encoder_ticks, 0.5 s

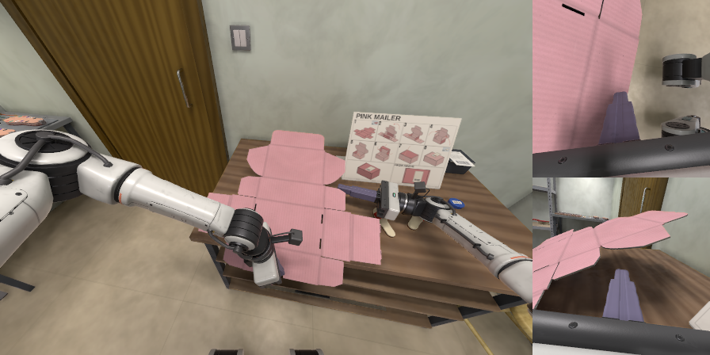R joints 35 47 -43 53 -28 67 -107, 584 -263 753, 44 89 -10, 90 -44 0, 0. L joints 89 16 -117 113 -110 49 23, 340 -37 669, 5 -30 -95, -99 -16 0, 0. Torso joints 232. Base. Head 0 43. Camera 153 0 1207, 73 0 -68, 0 -100 0
2451,2580,1560,2656,1735,2807,825,0,3064,2233,717,3333,801,2603,2308,0,232,0,0,2048,2048,2537

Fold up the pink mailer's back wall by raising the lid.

2519,2473,1513,2642,1672,2766,855,0,3079,2252,730,3353,812,2606,2309,15,232,0,0,2048,2049,2537
